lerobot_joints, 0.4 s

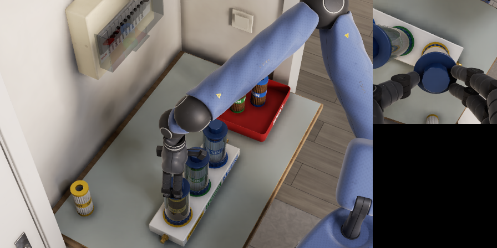R joints 135 5 -101 114 -63 36 67, 514 184 1085, 1 0 -100, -73 68 0, 47, tips 0 -35 176, 15 34 178, -15 34 178. Torso joints 561. Camera -287 648 2472, 54 -34 -77, -55 -84 -1
{"j1.pos": 134.5, "j2.pos": 4.8, "j3.pos": -101.1, "j4.pos": 114.3, "j5.pos": -63.3, "j6.pos": 36.5, "j7.pos": 66.7, "grip.pos": 31, "thumb_x.pos": 0.0, "thumb_y.pos": -35.1, "thumb_z.pos": 176.5, "index_x.pos": 15.2, "index_y.pos": 34.2, "index_z.pos": 178.4, "middle_x.pos": -15.2, "middle_y.pos": 33.8, "middle_z.pos": 178.0, "t1.pos": 560.9}

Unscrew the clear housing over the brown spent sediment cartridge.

{"j1.pos": 132.7, "j2.pos": 5.0, "j3.pos": -99.1, "j4.pos": 114.1, "j5.pos": -66.4, "j6.pos": 35.8, "j7.pos": 108.9, "grip.pos": 31, "thumb_x.pos": 0.0, "thumb_y.pos": -35.4, "thumb_z.pos": 176.4, "index_x.pos": 15.2, "index_y.pos": 34.3, "index_z.pos": 178.3, "middle_x.pos": -15.2, "middle_y.pos": 33.4, "middle_z.pos": 178.0, "t1.pos": 560.3}
